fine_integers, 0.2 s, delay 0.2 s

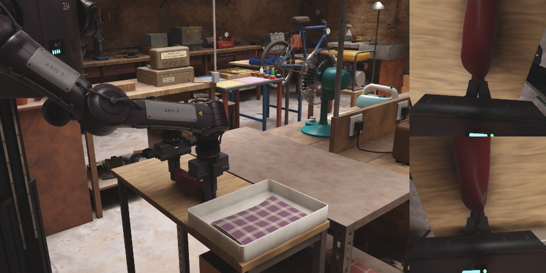R 471 104 22, 2 2 -100, 70 71 3, 6. L 336 232 24, 2 1 -100, -70 -71 -3, 4. Base. Camera 631 -893 526, -16 94 -30, 99 16 -3
47139,10377,2234,11908,28919,388,617,33610,23240,2364,-28849,11879,-257,361,0,0,0

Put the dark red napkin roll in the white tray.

47043,10305,3057,11890,28845,717,659,33645,23260,3074,-28636,11772,-409,0,-7,2,6
